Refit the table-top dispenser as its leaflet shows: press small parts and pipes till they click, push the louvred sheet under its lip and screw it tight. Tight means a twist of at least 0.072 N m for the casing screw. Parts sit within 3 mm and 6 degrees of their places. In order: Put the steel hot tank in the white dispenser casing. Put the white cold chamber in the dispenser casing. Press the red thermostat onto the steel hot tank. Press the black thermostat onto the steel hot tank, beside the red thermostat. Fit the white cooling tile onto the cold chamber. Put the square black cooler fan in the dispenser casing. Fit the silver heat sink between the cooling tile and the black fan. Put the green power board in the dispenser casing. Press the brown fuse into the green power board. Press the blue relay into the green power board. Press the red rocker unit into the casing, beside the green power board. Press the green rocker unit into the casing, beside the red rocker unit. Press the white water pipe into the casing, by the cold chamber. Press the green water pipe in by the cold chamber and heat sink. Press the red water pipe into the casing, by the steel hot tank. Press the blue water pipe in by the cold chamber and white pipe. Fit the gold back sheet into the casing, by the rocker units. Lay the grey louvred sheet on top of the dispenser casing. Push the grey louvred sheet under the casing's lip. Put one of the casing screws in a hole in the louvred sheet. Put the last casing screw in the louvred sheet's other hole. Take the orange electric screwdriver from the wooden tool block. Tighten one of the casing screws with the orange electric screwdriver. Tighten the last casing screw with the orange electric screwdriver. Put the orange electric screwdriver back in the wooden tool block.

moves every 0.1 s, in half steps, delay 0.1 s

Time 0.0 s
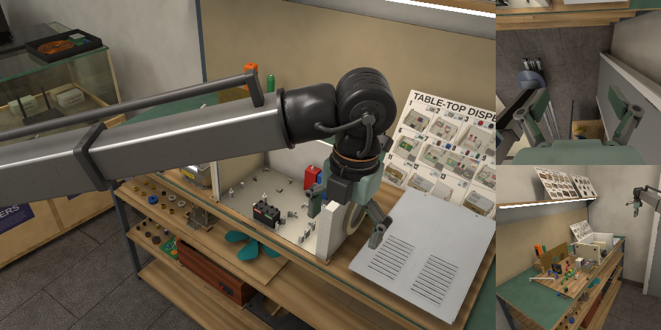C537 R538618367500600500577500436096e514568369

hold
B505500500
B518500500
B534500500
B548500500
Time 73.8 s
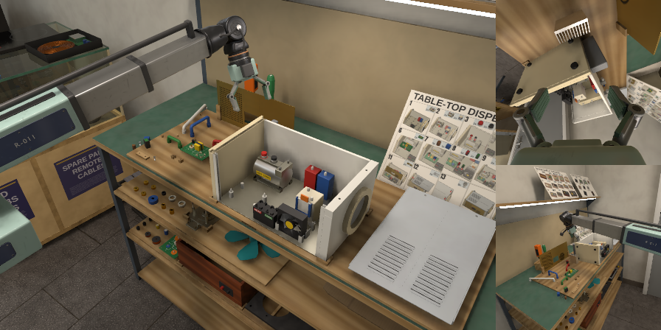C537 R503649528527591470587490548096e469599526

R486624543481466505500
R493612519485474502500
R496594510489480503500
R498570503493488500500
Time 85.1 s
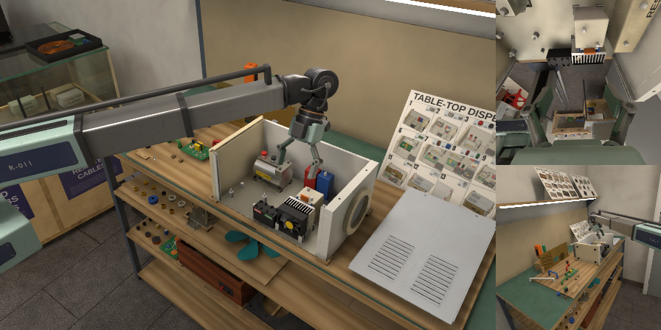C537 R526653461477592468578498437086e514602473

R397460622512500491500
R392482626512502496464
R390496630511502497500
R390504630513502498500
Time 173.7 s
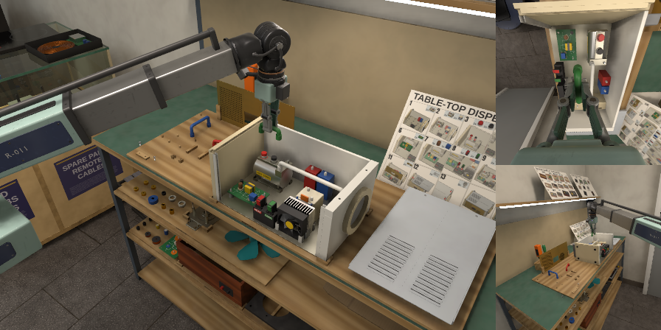C537 R517638480499600500563500577010e492587474

R623516388
R617542393
R605572405
R586598421
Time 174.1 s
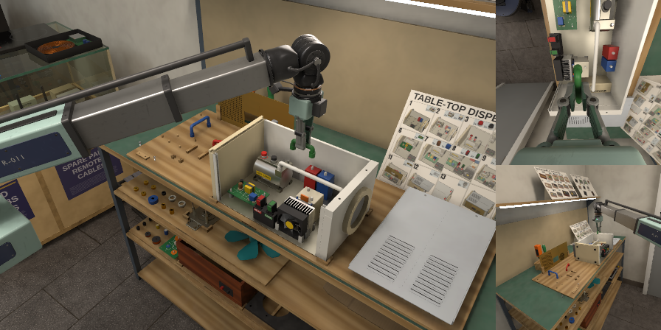C537 R538643460499600500563500577010e515591455

R563616443
R540616461
R521604480
R511584490
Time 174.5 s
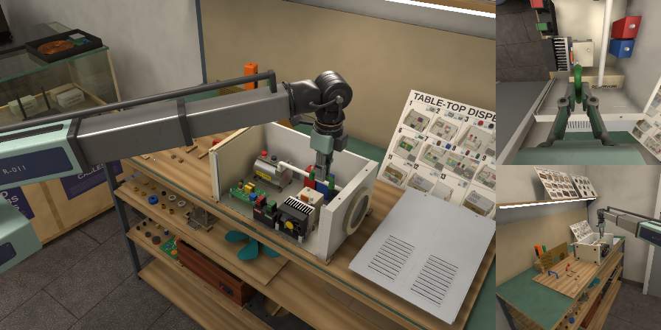C537 R547660453499600500563500577010e522603449

R503562495
R502540497
hold
R500508500
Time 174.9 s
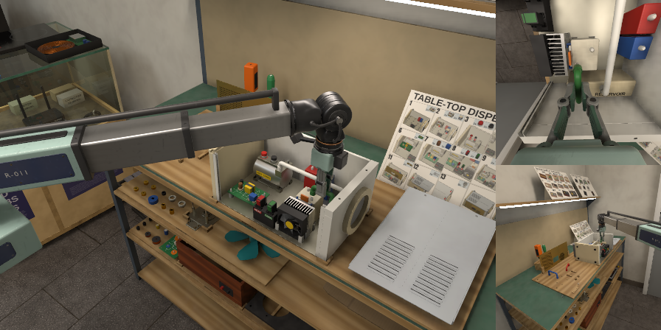C537 R548670452500600500563500577010e523613448

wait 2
R500502500
R498504499
R498508499
R498510499
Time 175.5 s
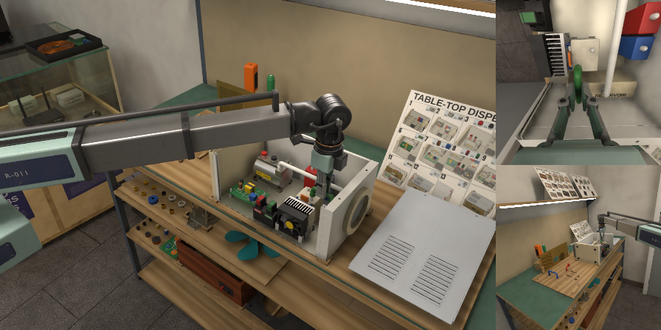C537 R547671452500600500563500577010e523615447

R498512499
R500512500
R500512500
R500512500
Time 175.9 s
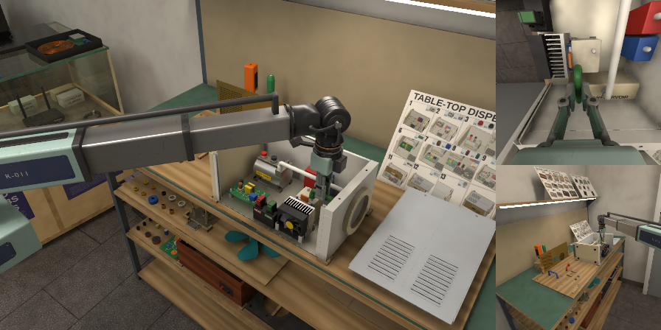C537 R547672451500600500563500577010e523617447

R500510500
R500510500
R500508500
R500508500
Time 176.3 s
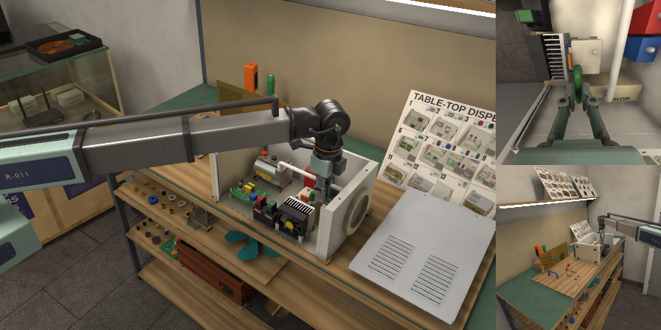C537 R547674451500600500563500577010e523618447

R500510500
R500512500
R500514500
R500516500
R500520500
R500522500
R500524500
R500526500
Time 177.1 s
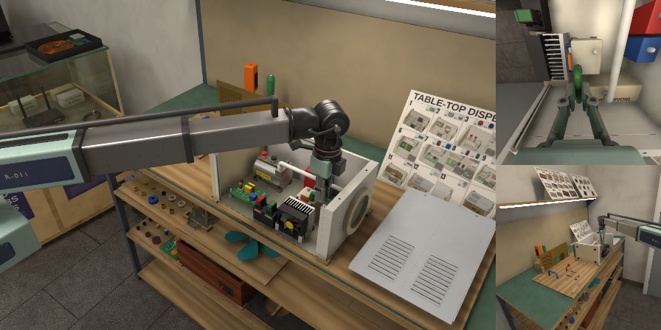C537 R547674451500600500563500577010e523618447

R502526501
R502530501
R502532501
R502504501
hold
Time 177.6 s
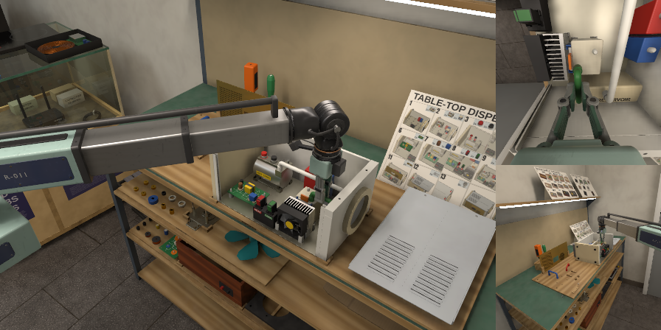C537 R547674451500600500563500577010e523619447

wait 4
R502500501
R502498501
hold
hold
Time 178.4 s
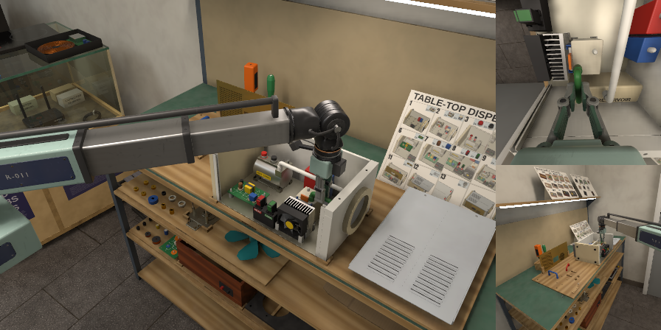C537 R547674451500600500563500577010e523618447

R502498501500500500510
R502498501500500500508
hold
hold
hold
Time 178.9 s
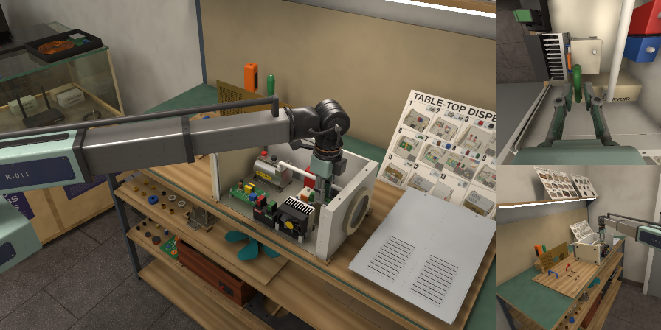C537 R547674452500600500563500577018e523618447

hold
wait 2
R498482499
R497462501
R492436509
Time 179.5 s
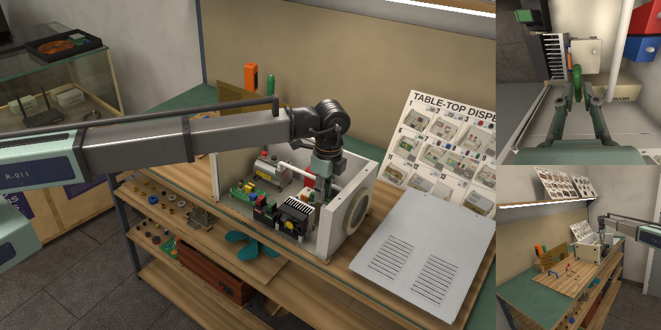C537 R547672451500600500563500577018e523616447

R484420523501498498500
R465416549504496498500
R447420575504492498500
R428434602504490498500
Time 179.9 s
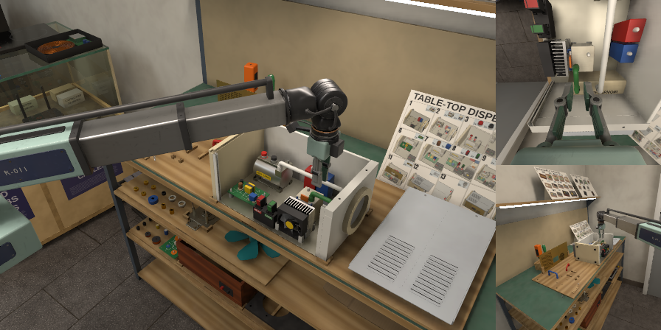C537 R543659458501600501562498579018e518605452

R418448619505490496500
R411462626505488496500
R409472630507488497500
R408480631507486497500
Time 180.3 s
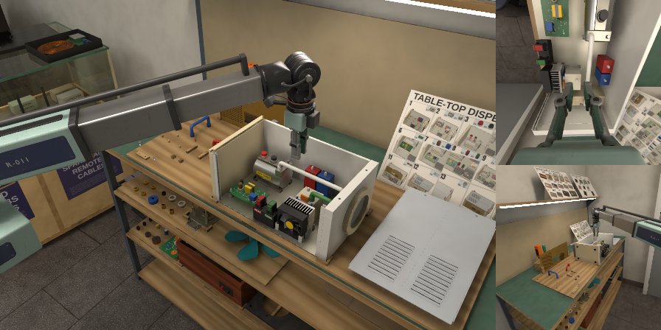C537 R529652477503600504557495582018e504598468

R408484631508486495520
R407486633508486495500
R407486633509486496500
R407486633509484496500
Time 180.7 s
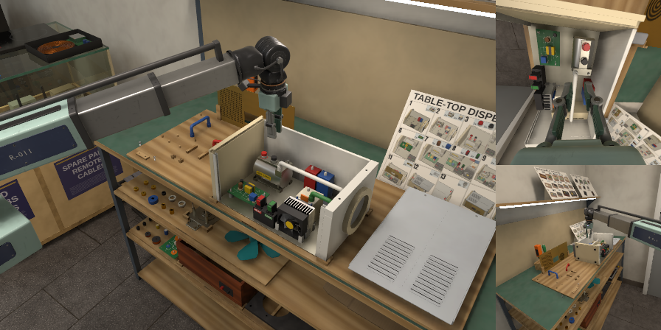C537 R514649499505600508550491586038e489596484

R408486631509484496500
R405488632509484496500
R405490632509484496500
R408502631509484496500
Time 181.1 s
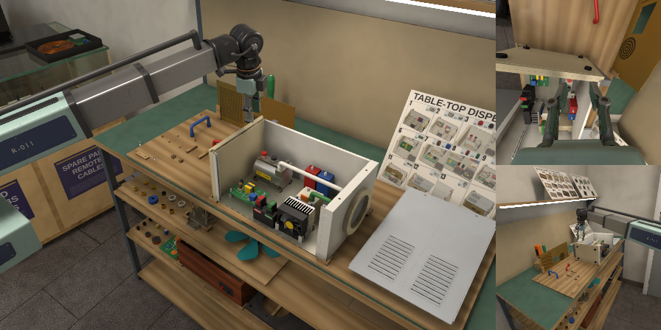C537 R501647517507599512543486589038e478595496

R409518630508486498500
R413544623508486498500
R419570612508486498500
R434598593508488498500
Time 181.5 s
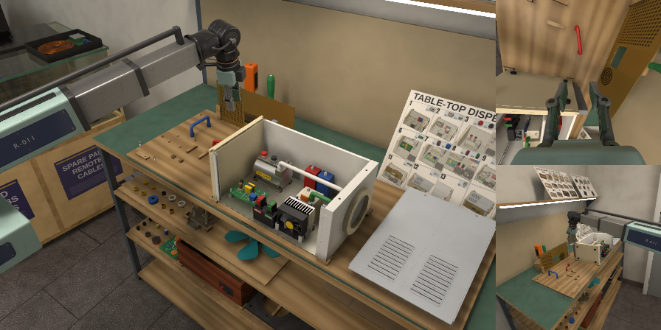C537 R485652540507598518534481592038e461600515

R448620574508488498500
R465628549507490500500
R479626530505492499500
R489610514505494499500
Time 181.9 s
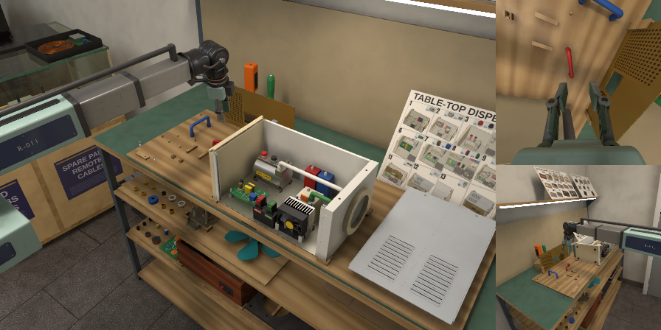C537 R478669550507597521529478593038e456613521

R495592509
R498568503
R499548502500498500500
R500526500
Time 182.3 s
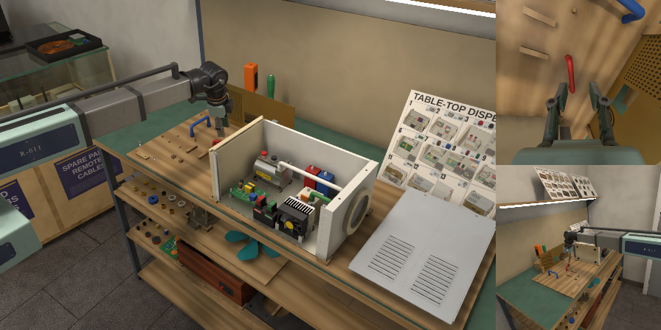C537 R477685551507597523527476593038e455629521

hold
hold
hold
R500522496
R500542493
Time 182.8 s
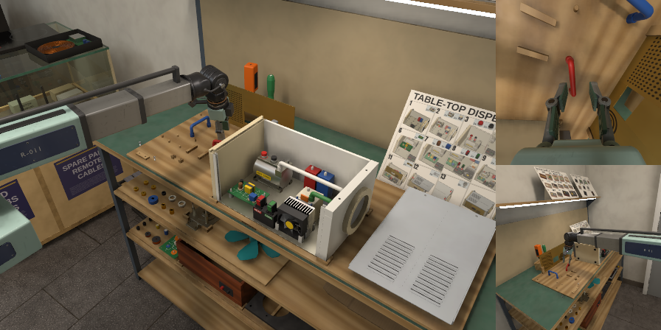C537 R477686551507597523526476593038e455630522

R500554493
R500548496
R499532497
R500516500
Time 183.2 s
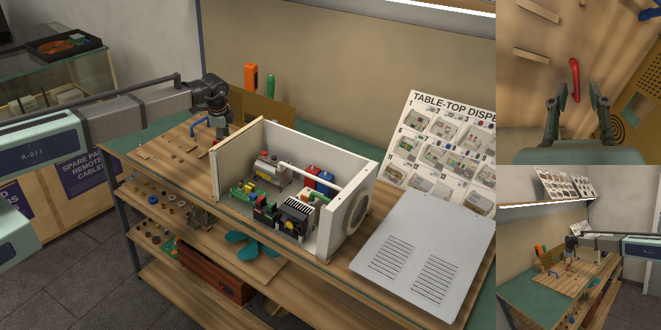C537 R477694550506597523526476594038e455637521

hold
hold
hold
R500500500500500500462
hold
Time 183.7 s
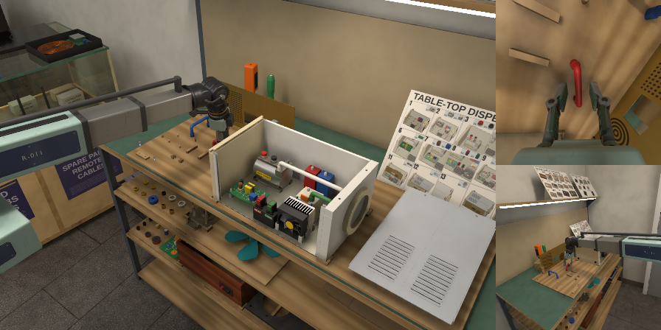C537 R477695550507597523526476593038e455638521

hold
hold
hold
hold
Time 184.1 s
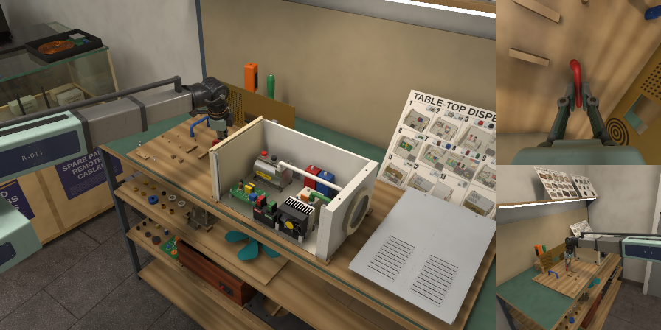C537 R477695550507597523526476593010e455638521

R500490500
R500472500
R500446500
R500422500500502500500
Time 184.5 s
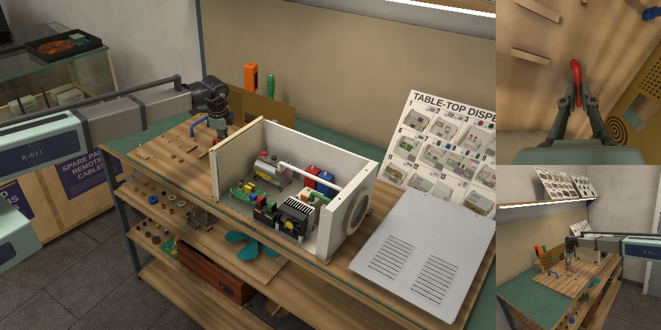C537 R477693550507597523526476593010e455637521

R501396498
R502374497500504500500
R509358489500506500500
R521348480500508500500
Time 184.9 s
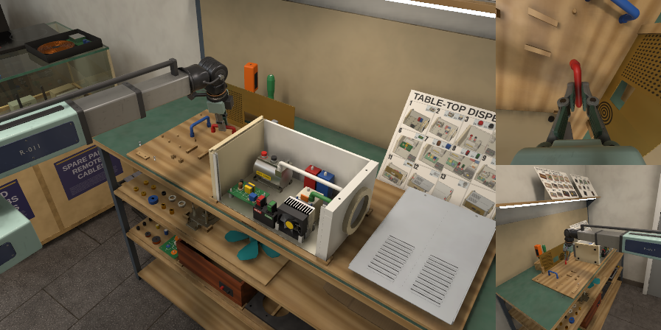C537 R478673550507597523528476593010e455619520

R538352465500508500500
R555360449500508500500
R575378431500510500500
R592398415500510500500
